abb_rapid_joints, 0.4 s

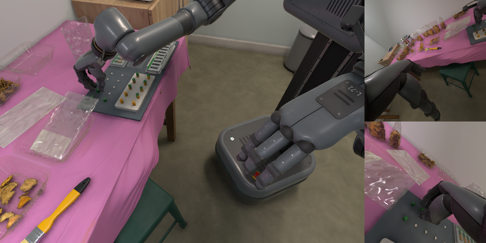R joints 45 18 -33 66 3 -82 70, 721 -184 774, 1 0 -100, 81 -59 1, 13, tips 17 32 124, 25 61 124, 6 62 125, -13 40 67. L joints 10 19 3 144 19 -115 17, 449 274 935, 0 0 -100, -100 0 0, 96, tips 17 13 122, 29 -106 123, 6 -107 125, -18 -107 121. Torso joints 557. Camera 652 367 1206, -24 -58 -78, -93 37 1
T_ROB_R: MoveAbsJ [44.6,17.5,-32.6,66.5,3.0,-82.3,70.3], vmax, fine, tool0;
T_ROB_R: g_MoveTo 12.8;
T_ROB_R: Set_thumb [16.7,32.4,123.6];
T_ROB_R: Set_index [24.8,61.5,124.4];
T_ROB_R: Set_middle [5.6,62.1,124.8];
T_ROB_R: Set_ring [-13.1,40.1,66.6];
T_ROB_L: MoveAbsJ [10.4,19.3,2.9,143.8,18.8,-115.2,17.2], vmax, fine, tool0;
T_ROB_L: g_MoveTo 96.0;
T_ROB_L: Set_thumb [16.9,12.7,121.9];
T_ROB_L: Set_index [29.1,-106.0,123.5];
T_ROB_L: Set_middle [5.6,-106.9,124.6];
T_ROB_L: Set_ring [-18.0,-107.0,121.0];
Set_torso [556.7];

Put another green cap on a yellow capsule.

T_ROB_R: MoveAbsJ [44.4,17.2,-33.0,65.2,2.7,-80.9,70.7], vmax, fine, tool0;
T_ROB_R: Set_thumb [16.8,32.6,123.6];
T_ROB_R: Set_index [24.5,61.5,124.3];
T_ROB_R: Set_middle [5.6,62.2,124.8];
T_ROB_R: Set_ring [-13.1,40.1,66.7];
